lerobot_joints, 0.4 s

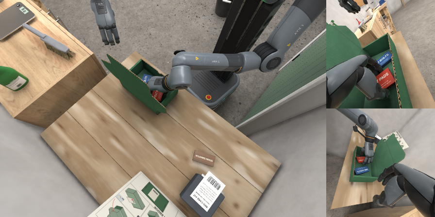R joints 64 74 -67 100 105 -48 -32, 611 -218 208, 5 -4 -100, 44 90 -1, 40, tips 17 19 123, 26 75 125, 6 75 125, -15 75 121. L joints 25 13 -29 86 39 -67 -25, 586 26 34, 0 1 -100, -52 86 1, 49, tips 16 -12 124, 26 -78 124, 6 -78 124, -15 -77 121. Torso joints 711. Base. Camera 783 318 754, -20 -27 -94, -76 65 -2
{"right_j1.pos": 64.0, "right_j2.pos": 74.2, "right_j3.pos": -66.9, "right_j4.pos": 100.4, "right_j5.pos": 105.0, "right_j6.pos": -48.5, "right_j7.pos": -32.3, "right_grip.pos": 42, "right_thumb_x.pos": 16.6, "right_thumb_y.pos": 18.6, "right_thumb_z.pos": 123.4, "right_index_x.pos": 26.1, "right_index_y.pos": 75.2, "right_index_z.pos": 124.6, "right_middle_x.pos": 5.6, "right_middle_y.pos": 74.8, "right_middle_z.pos": 124.8, "right_ring_x.pos": -15.1, "right_ring_y.pos": 75.3, "right_ring_z.pos": 120.8, "left_j1.pos": 25.3, "left_j2.pos": 12.9, "left_j3.pos": -29.0, "left_j4.pos": 86.2, "left_j5.pos": 38.9, "left_j6.pos": -67.3, "left_j7.pos": -25.1, "left_grip.pos": 51, "left_thumb_x.pos": 16.5, "left_thumb_y.pos": -12.2, "left_thumb_z.pos": 123.6, "left_index_x.pos": 26.4, "left_index_y.pos": -78.1, "left_index_z.pos": 124.4, "left_middle_x.pos": 5.6, "left_middle_y.pos": -77.9, "left_middle_z.pos": 124.5, "left_ring_x.pos": -15.3, "left_ring_y.pos": -77.4, "left_ring_z.pos": 121.0, "t1.pos": 710.9, "forward.pos": 0.0, "left.pos": 0.0, "turn_left.pos": 0.0}

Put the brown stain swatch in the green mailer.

{"right_j1.pos": 64.0, "right_j2.pos": 74.2, "right_j3.pos": -66.9, "right_j4.pos": 100.4, "right_j5.pos": 105.0, "right_j6.pos": -48.5, "right_j7.pos": -32.3, "right_grip.pos": 41, "right_thumb_x.pos": 16.5, "right_thumb_y.pos": 19.0, "right_thumb_z.pos": 123.2, "right_index_x.pos": 26.2, "right_index_y.pos": 75.2, "right_index_z.pos": 124.6, "right_middle_x.pos": 5.6, "right_middle_y.pos": 74.9, "right_middle_z.pos": 124.7, "right_ring_x.pos": -15.4, "right_ring_y.pos": 75.9, "right_ring_z.pos": 120.6, "left_j1.pos": 25.4, "left_j2.pos": 12.9, "left_j3.pos": -29.0, "left_j4.pos": 86.1, "left_j5.pos": 38.9, "left_j6.pos": -67.3, "left_j7.pos": -25.1, "left_grip.pos": 63, "left_thumb_x.pos": 16.5, "left_thumb_y.pos": -7.7, "left_thumb_z.pos": 123.6, "left_index_x.pos": 27.4, "left_index_y.pos": -84.1, "left_index_z.pos": 124.4, "left_middle_x.pos": 5.6, "left_middle_y.pos": -84.9, "left_middle_z.pos": 124.5, "left_ring_x.pos": -16.3, "left_ring_y.pos": -85.4, "left_ring_z.pos": 121.0, "t1.pos": 710.9, "forward.pos": 0.0, "left.pos": 0.0, "turn_left.pos": 0.0}
